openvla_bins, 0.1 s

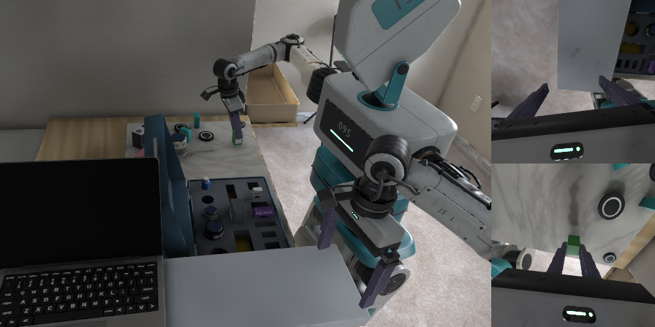R -30 -113 1491, 14 73 67, -31 -61 73, 31. L 184 199 764, -10 79 61, -40 -59 70, 128. Base. Camera 1749, 10 -79 -61

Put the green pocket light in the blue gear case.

130 122 118 129 123 124 43 128 128 128 128 128 128 255 128 128 128
